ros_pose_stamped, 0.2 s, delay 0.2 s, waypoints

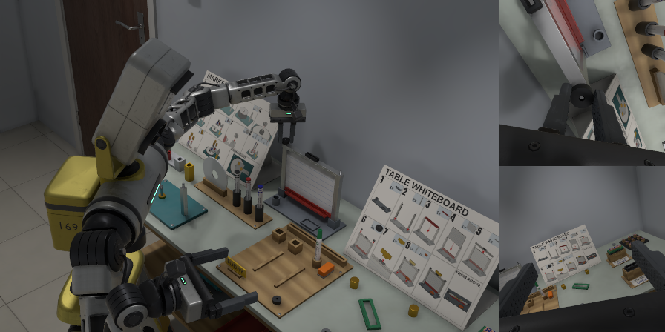R 345 -298 480, 81 58 -7, 57 -82 -10, 110. L 373 631 225, 0 0 -100, -98 -19 0, 25. Base. Camera 468 -1180 1310, -10 83 -55, 99 13 2
right_pose: {position: {x: 0.3448, y: -0.2981, z: 0.4798}, orientation: {x: -0.707, y: -0.189, z: -0.639, w: 0.238}}
right_gripper: {position: 0.1100}
left_pose: {position: {x: 0.3735, y: 0.6311, z: 0.2250}, orientation: {x: -0.770, y: 0.638, z: 0.001, w: 0.001}}
left_gripper: {position: 0.0251}
base: {forward: 0.0000, left: 0.0000, turn_left: 0.000}

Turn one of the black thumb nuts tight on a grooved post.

right_pose: {position: {x: 0.3444, y: -0.2981, z: 0.4796}, orientation: {x: -0.707, y: -0.189, z: -0.639, w: 0.238}}
left_pose: {position: {x: 0.3734, y: 0.6306, z: 0.2251}, orientation: {x: -0.440, y: 0.898, z: 0.004, w: 0.001}}
left_gripper: {position: 0.0202}
base: {forward: -0.0001, left: 0.0000, turn_left: 0.000}
